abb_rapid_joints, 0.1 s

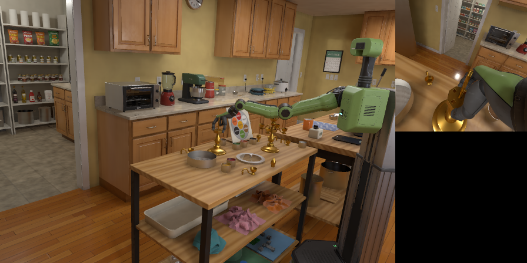R joints 64 11 35 -59 36, 792 -289 157, 20 24 -95, 79 -62 1, 54, tips 15 10 124, 24 78 125, 6 80 125, -10 43 56. Torso joints 754. Base. Camera 917 1571 640, 1 -97 -26, -100 -2 5
MoveAbsJ [63.9,11.1,35.5,-59.1,36.1], vmax, fine, tool0;
g_MoveTo 53.7;
Set_thumb [14.9,10.1,124.5];
Set_index [24.1,78.0,125.3];
Set_middle [5.7,79.5,124.8];
Set_ring [-10.1,43.0,56.0];
Set_torso [754.2];
Set_base [0.0,0.0,0.0];

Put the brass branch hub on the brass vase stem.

MoveAbsJ [64.2,11.1,34.6,-58.6,36.0], vmax, fine, tool0;
g_MoveTo 52.2;
Set_thumb [14.9,9.1,124.5];
Set_index [24.1,79.0,125.3];
Set_middle [5.7,80.5,124.8];
Set_ring [-10.1,43.1,56.1];
Set_base [-0.1,0.0,0.0];
